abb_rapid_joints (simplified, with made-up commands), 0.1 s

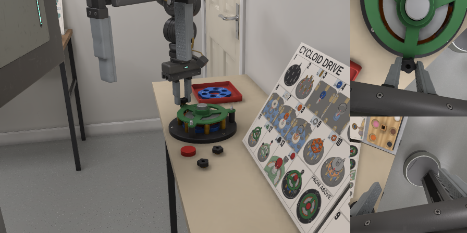R joints 145 28 -122 130 -57 35 -131, 394 -203 378, 0 0 -100, -66 -76 0, 110. L joints 94 75 -120 117 -66 -10 -102, 356 485 69, 0 0 -100, -78 -63 0, 26. Torso joints 795. Base. Camera 491 -701 511, -12 91 -38, 99 11 -5
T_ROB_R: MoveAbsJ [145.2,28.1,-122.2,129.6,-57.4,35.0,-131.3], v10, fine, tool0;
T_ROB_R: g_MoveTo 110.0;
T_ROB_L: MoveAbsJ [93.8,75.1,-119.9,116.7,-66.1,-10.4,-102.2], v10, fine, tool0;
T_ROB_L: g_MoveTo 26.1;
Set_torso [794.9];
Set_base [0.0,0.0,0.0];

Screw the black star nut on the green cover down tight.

T_ROB_R: MoveAbsJ [145.1,28.2,-122.3,129.8,-57.4,34.8,-131.3], v10, fine, tool0;
T_ROB_L: MoveAbsJ [94.9,75.2,-121.2,116.9,-65.3,-10.4,-128.7], v60, fine, tool0;
T_ROB_L: g_MoveTo 0.2;
Set_torso [795.9];
